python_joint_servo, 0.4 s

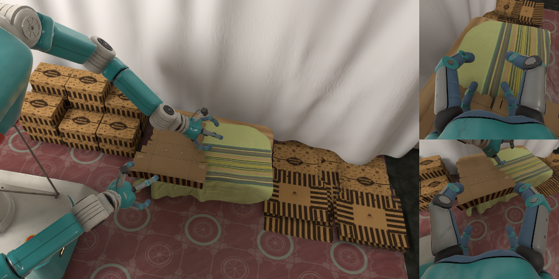R joints 34 -1 -38 93 26 -46 106, 438 144 328, 32 79 -52, 52 -60 -60, 107, tips 0 -61 124, 60 0 124, 0 60 124, -60 0 123. L joints 36 48 -34 82 164 44 41, 622 434 254, 77 28 -57, 62 -54 58, 72, tips 0 44 123, 41 0 123, 0 -42 123, -42 0 123. Torso joints 19. Camera 661 -401 1263, -4 63 -78, 99 15 7
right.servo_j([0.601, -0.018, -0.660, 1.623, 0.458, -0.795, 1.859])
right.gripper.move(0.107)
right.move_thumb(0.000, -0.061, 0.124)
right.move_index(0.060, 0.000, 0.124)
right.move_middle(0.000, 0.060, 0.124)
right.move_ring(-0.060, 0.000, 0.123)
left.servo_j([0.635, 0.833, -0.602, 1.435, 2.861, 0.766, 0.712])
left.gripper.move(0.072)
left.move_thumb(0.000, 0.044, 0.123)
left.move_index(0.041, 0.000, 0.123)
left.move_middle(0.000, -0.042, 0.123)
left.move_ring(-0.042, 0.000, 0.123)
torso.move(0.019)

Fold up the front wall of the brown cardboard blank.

right.servo_j([0.644, -0.028, -0.679, 1.494, 0.552, -0.665, 1.787])
right.gripper.move(0.085)
right.move_thumb(0.000, -0.050, 0.123)
right.move_index(0.049, 0.000, 0.123)
right.move_middle(0.000, 0.049, 0.123)
right.move_ring(-0.048, 0.000, 0.123)
left.servo_j([0.498, 0.946, -0.651, 1.652, 2.830, 0.626, 0.660])
left.gripper.move(0.045)
left.move_thumb(0.000, 0.029, 0.123)
left.move_index(0.029, 0.000, 0.123)
left.move_middle(0.000, -0.030, 0.123)
left.move_ring(-0.029, 0.000, 0.123)
